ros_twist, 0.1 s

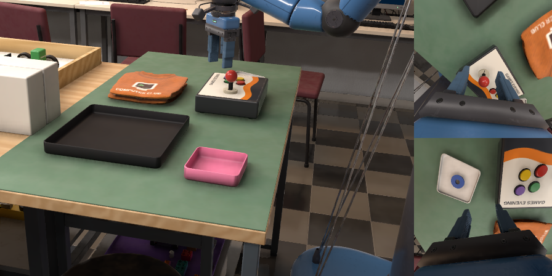R 515 -292 128, 0 0 -100, 0 100 0, 56. L 525 -13 158, 0 0 -100, 57 -82 0, 60. Base. Camera 501 1420 528, 3 -92 -39, -100 -5 5

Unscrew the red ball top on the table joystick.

right_twist: {linear: {x: 0.000, y: 0.000, z: 0.000}, angular: {x: 0.00, y: 0.00, z: 0.00}}
right_gripper: {position: 0.056}
left_twist: {linear: {x: -0.066, y: -0.081, z: -0.006}, angular: {x: 0.01, y: 0.00, z: -2.00}}
left_gripper: {position: 0.060}
cmd_vel: {linear: {x: 0.000, y: 0.000}, angular: {z: 0.00}}
